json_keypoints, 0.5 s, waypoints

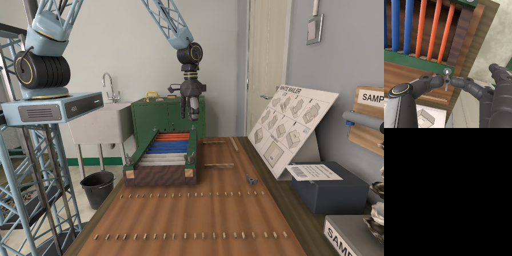R 626 52 119, 0 0 -100, -14 99 0, 12, tips 0 -21 158, 30 100 173, 0 15 159, -30 100 173. Camera 595 -820 322, 3 96 -27, 100 -4 -5
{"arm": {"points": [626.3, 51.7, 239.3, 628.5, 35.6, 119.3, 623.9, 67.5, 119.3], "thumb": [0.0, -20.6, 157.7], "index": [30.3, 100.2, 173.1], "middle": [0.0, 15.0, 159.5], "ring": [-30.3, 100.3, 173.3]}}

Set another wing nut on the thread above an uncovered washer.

{"arm": {"points": [627.1, 52.0, 213.2, 628.6, 41.9, 93.2, 625.7, 61.6, 93.2], "thumb": [0.0, -18.8, 156.3], "index": [30.3, 101.1, 173.1], "middle": [0.0, 10.8, 157.7], "ring": [-30.3, 100.8, 173.1]}}
